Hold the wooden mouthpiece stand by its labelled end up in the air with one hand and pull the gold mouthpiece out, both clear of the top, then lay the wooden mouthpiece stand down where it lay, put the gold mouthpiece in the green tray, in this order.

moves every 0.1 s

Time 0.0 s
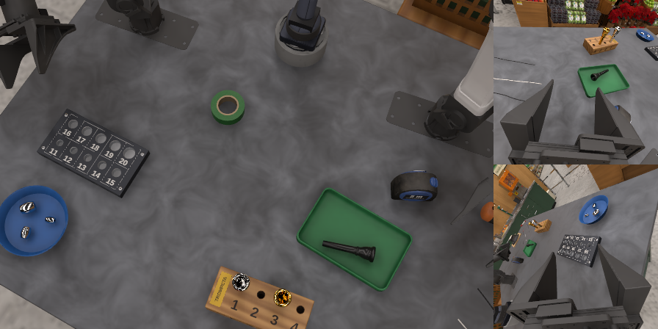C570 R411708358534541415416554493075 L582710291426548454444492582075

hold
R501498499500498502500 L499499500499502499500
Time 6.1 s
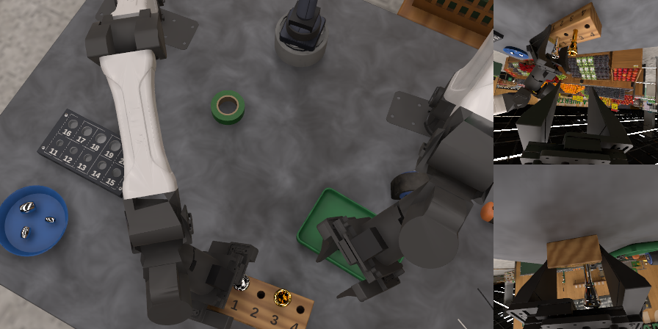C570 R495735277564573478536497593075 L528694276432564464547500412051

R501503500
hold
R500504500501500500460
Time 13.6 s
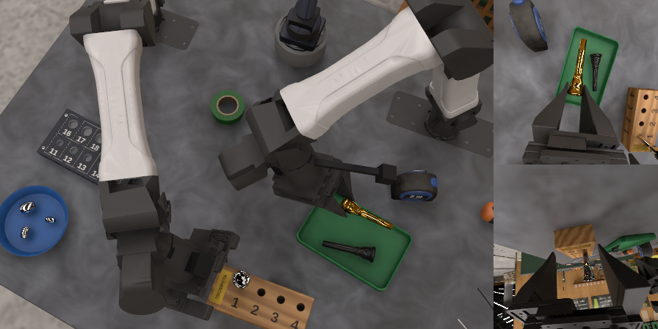C570 R487725280564574478536497593075 L543719308543588480454502411026

R477460508499500499500
R481466508
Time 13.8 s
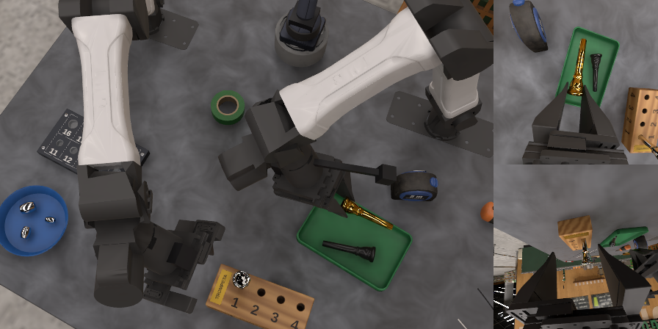C570 R482718282564573478536497593075 L543719308543588480454502411026

R486475507
R490482505
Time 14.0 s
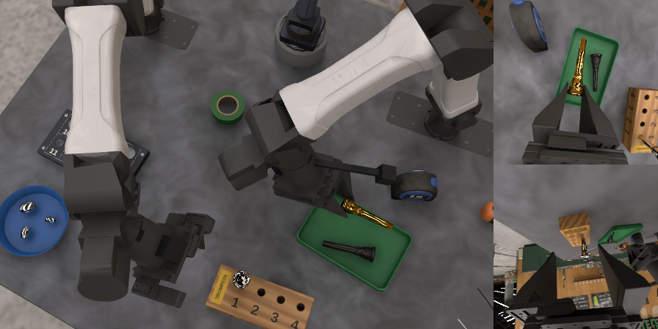C570 R480714283564573478536497593075 L543719308543588480454502411026

hold
R498493500
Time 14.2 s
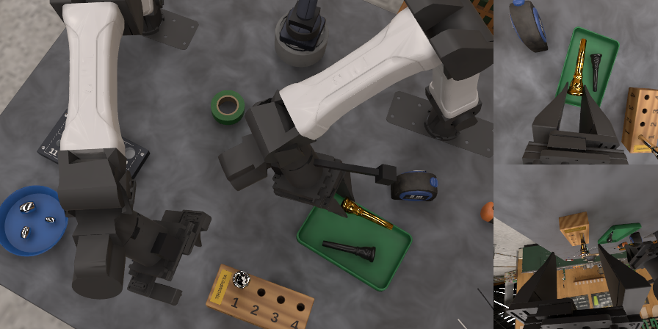C570 R479714284564573478536496593075 L543719308543588480454502411026

hold
hold
L503503497
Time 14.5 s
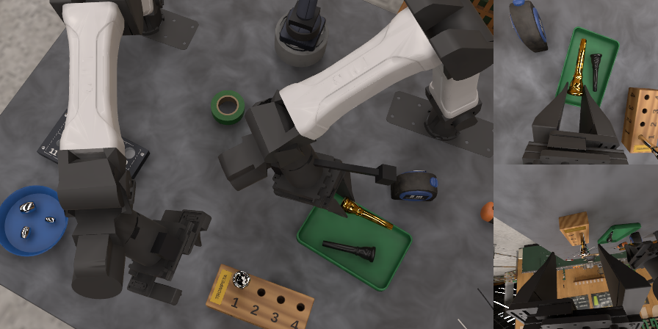C570 R479713284564574478536496593075 L543719308543588480454502411026

L503510495500500499500
L504518494
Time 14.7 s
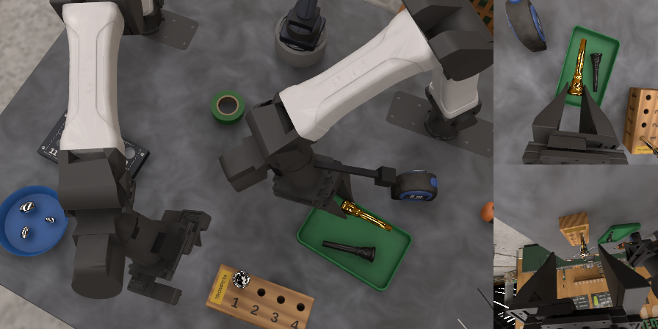C570 R479713284564574478536496593075 L543721307543588480454502411026

L505524494
L505525496500500499500
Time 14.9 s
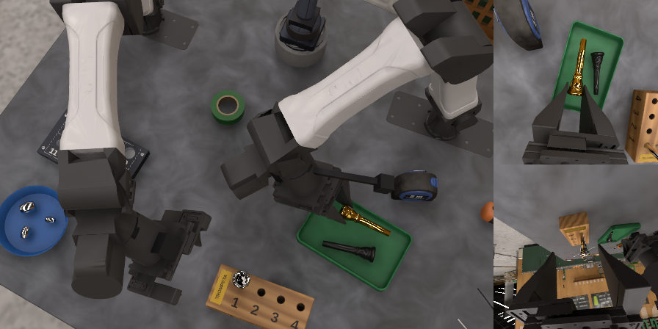C570 R479713284564574478536496593075 L544726306542588481454502411026

L503521498
L502516499
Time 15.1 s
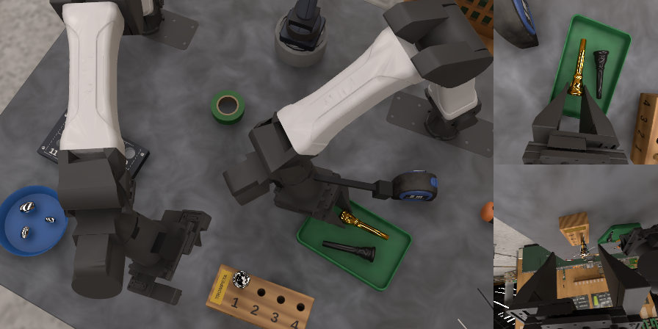C570 R479713284564574478536496593075 L544731306542589481455502411026

L502511499500500499500
L502506499
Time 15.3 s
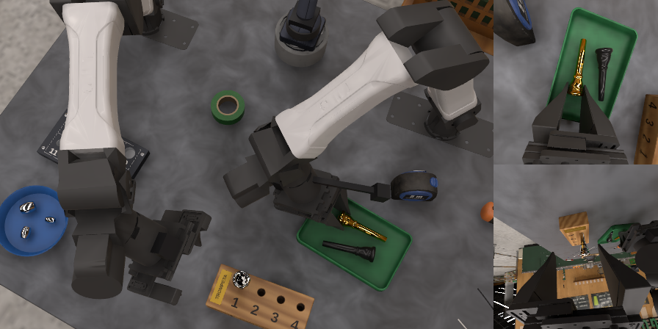C570 R479713284564574478536496593075 L544734306542589481455502411026

hold
hold
L502501499500500499510
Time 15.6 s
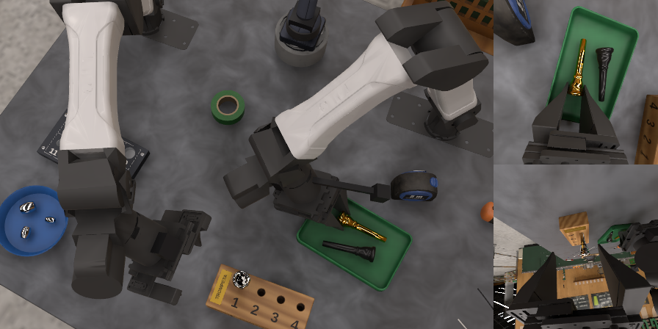C570 R479713284564574478536496593075 L544734306542589481455502411026

L501500499500500499508
L500495499500500500500
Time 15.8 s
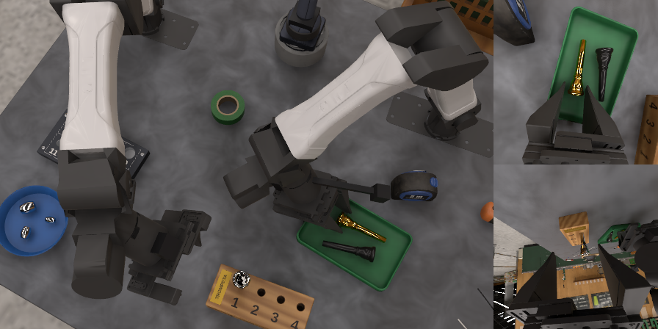C570 R479713284564574478536496593075 L544734306542589481455502411035

L499488499
L499479499
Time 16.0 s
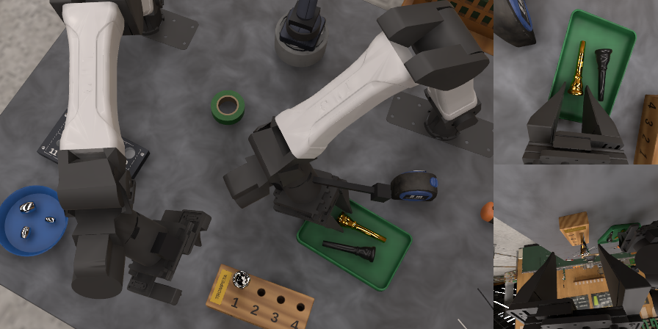C570 R479713284564574478536496593075 L544732306542589481455503411034

L499471499499500501540
L500463499499500501540
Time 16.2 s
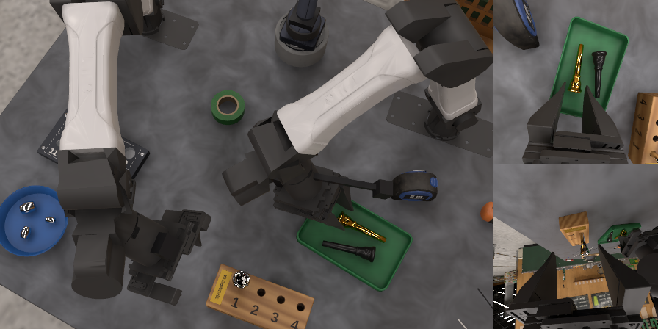C570 R479713284564574478536496593075 L543727306542589481454502411041

L501458499500500500534
L500458500500500500500
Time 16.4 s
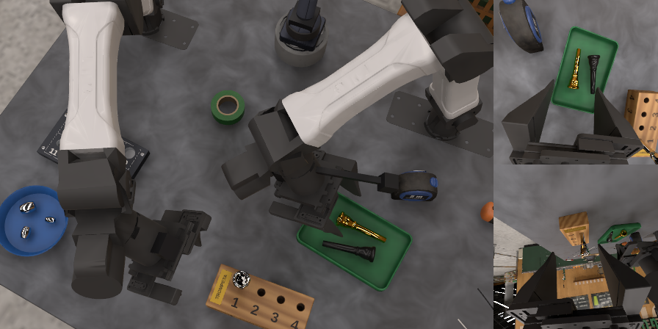C570 R479713284564574478536496593075 L544719306542589481455502411075

L500463499
L497474498499500502500
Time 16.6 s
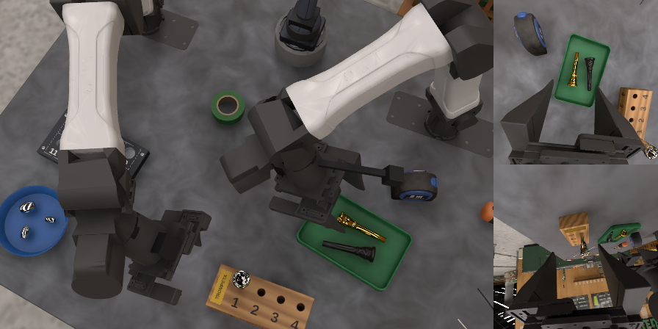C570 R479713284564574478536496593075 L544712306542589481455502411075

L495484498498500503500
L496492499498500503500
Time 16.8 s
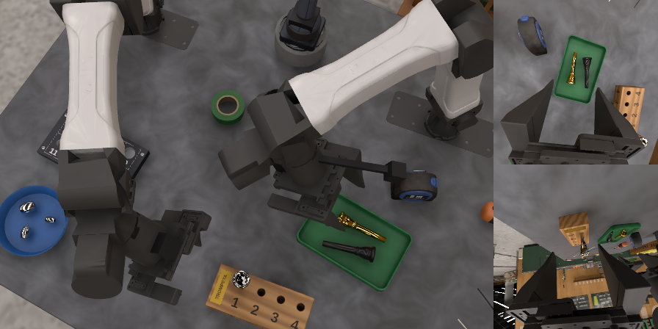C570 R479713284564574478536496593075 L542709305540589480455500411075

hold
L500497499
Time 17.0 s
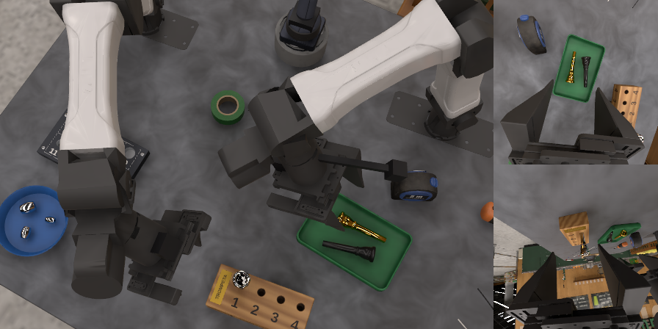C570 R479713284564574478536496593075 L542708305540590479455500411075

hold
hold
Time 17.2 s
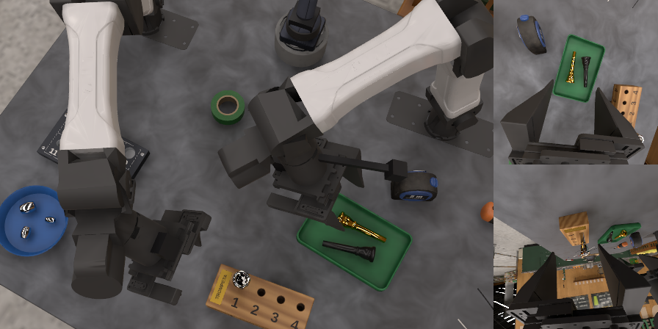C570 R479713284564574478536496593075 L542708305540590480455500411075

hold
hold
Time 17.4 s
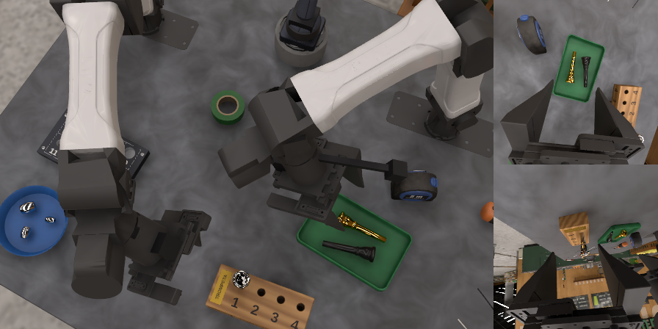C570 R479713284564574478536496593075 L542708305540590480455500411075

hold
hold
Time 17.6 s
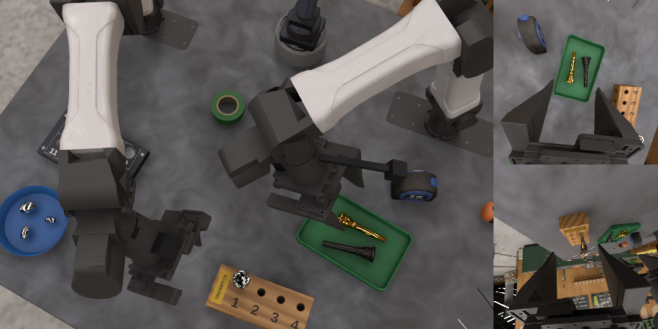C570 R479713284564574478536496593075 L542708305540590480455500411075

hold
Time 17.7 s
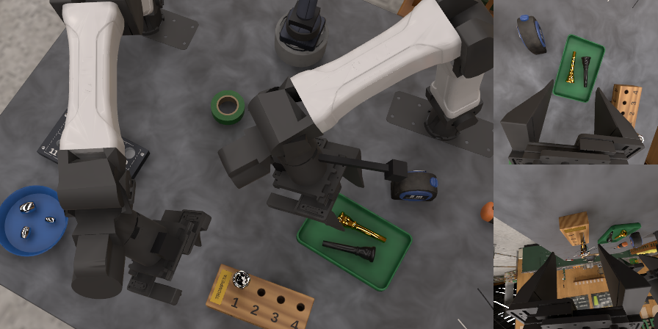C570 R479713284564574478536496593075 L542708305540590480455500411075

hold
hold
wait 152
done
